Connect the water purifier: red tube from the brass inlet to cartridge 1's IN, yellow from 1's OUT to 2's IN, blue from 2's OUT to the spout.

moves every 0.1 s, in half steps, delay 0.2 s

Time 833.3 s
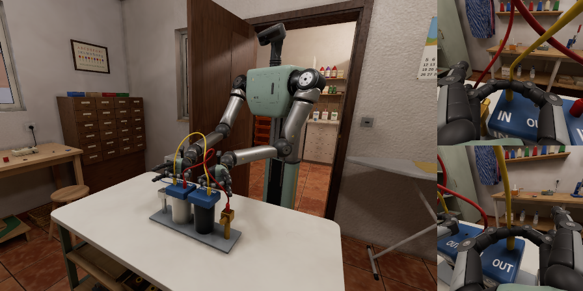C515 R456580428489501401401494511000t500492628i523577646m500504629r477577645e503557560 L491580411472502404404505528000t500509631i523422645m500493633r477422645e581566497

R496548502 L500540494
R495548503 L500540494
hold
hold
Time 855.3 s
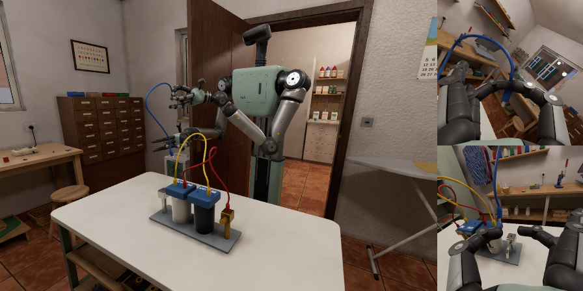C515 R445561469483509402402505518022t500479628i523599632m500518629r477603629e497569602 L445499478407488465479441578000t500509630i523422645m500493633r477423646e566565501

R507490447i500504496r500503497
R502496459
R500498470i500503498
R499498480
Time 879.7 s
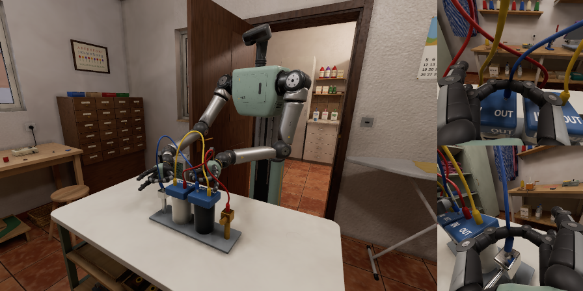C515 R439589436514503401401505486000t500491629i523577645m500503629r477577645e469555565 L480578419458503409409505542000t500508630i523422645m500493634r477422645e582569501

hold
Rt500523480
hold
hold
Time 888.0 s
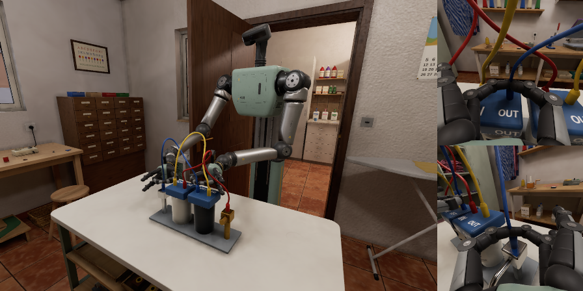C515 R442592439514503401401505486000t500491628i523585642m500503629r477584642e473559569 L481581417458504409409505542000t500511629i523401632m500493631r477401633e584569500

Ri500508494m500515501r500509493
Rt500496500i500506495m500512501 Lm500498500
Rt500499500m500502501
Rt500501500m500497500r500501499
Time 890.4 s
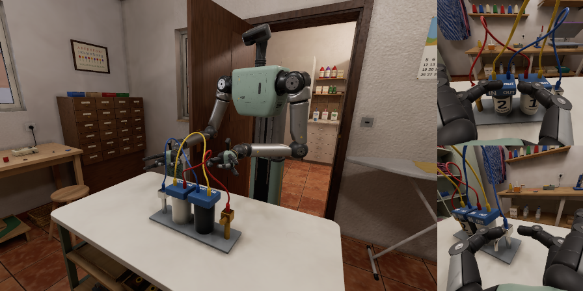C515 R436580473494502400400500506023t500479629i523603629m500519630r477602629e488567603 L498570443443503418418510557022t500521629i523398629m500481630r477399630e614569504

R511442582498528506500 L573438487491530498500
R515444583498526506500 L579436487493526496500
R518446583498522506500 L582438489494524498500
R517454571499516504500 L569450494496518499500
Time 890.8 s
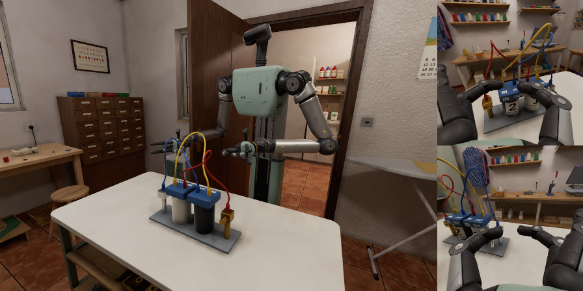C515 R437569491473501404404494527023t500479629i523603629m500519630r477602629e507567618 L514557441427501432433515572022t500521629i523398629m500481630r477399630e641554486

R515466553499512504500 L551464497496510499500
R508482531 L528480498496504499500
L510492501497502500500
R497500503
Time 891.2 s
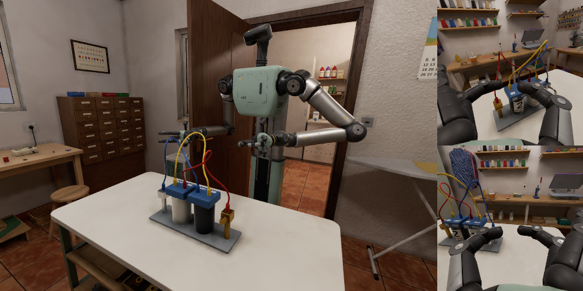C515 R440561503464500407407491536023t500479629i523603629m500519630r477602629e517564626 L526549441421500439440518578022t500521629i523398629m500481630r477399630e656537475

R499500501 L499500501
hold
hold
hold
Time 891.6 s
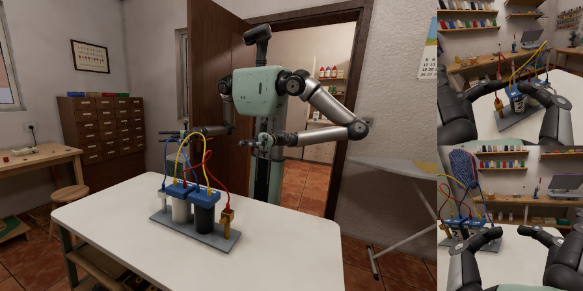C515 R439561503464500407407492536023t500479629i523603629m500519630r477602629e517564627 L525549441420499440440518578022t500521629i523398629m500481630r477399630e656537475

R500500506 L502498504
hold
hold
hold
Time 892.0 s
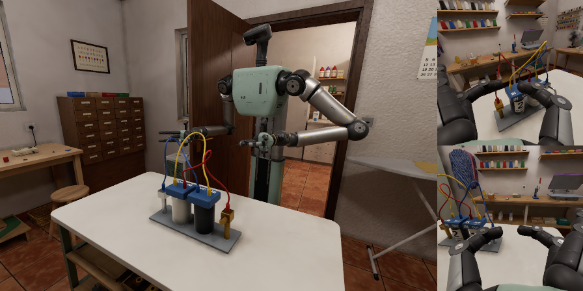C515 R440561504464500407407492535023t500479629i523603629m500519630r477602629e517563627 L526549441420499439440518578022t500521629i523398629m500481630r477399630e656537475

hold
hold
hold
hold
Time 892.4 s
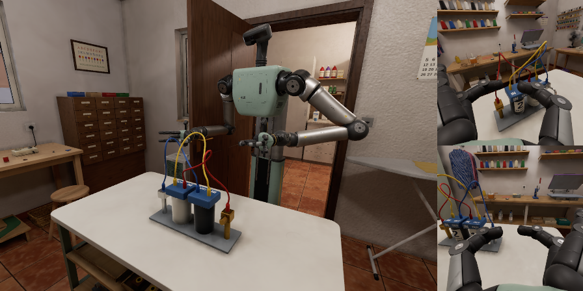C515 R440561504464500407407492535023t500479629i523603629m500519630r477602629e517563627 L526549441420499439440518578022t500521629i523398629m500481630r477399630e656537475

hold
hold
hold
hold
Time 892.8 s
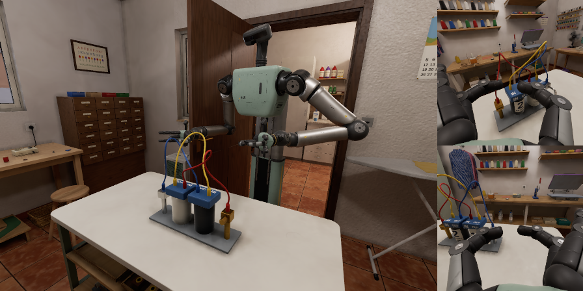C515 R440561504464500407407492535023t500479629i523603629m500519630r477602629e517563627 L526549441420499439440518578022t500521629i523398629m500481630r477399630e656537475

done
